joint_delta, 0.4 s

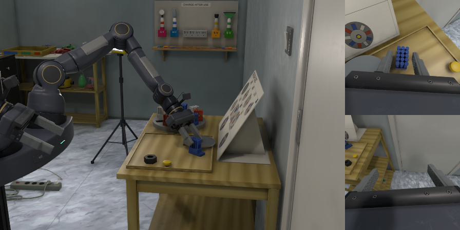R joints 30 -8 -14 140 83 38 40, 375 -306 248, 82 27 -50, 31 -95 0, 110. L joints 39 53 29 95 15 1 101, 624 244 63, 65 -36 -67, -48 -88 0, 43. Torso joints 537. Base. Camera 879 -1098 591, -24 92 -30, 97 25 0

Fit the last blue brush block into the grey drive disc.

L498505498495500500499460 B500500500
